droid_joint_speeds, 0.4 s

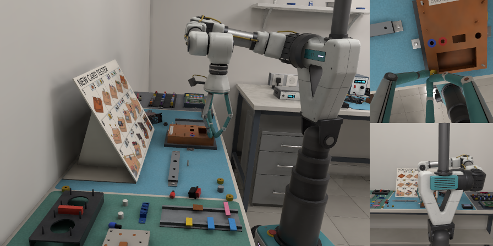R joints 104 23 -98 105 -83 83 42, 434 32 53, 0 1 -100, -78 -62 -1, 5, tips 0 -10 200, -4 3 195, -12 3 200. Torso joints 291. Base. Camera 739 961 398, -21 -93 -31, -98 20 6

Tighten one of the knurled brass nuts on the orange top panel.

[0.00, 0.00, 0.00, 0.00, 0.00, 0.00, 0.00, 0.80, 0.000, -0.016, 0.000, 0.043, 0.011, -0.002, -0.014, 0.008, -0.001, 0.000, 0.000, 0.000, 0.000]
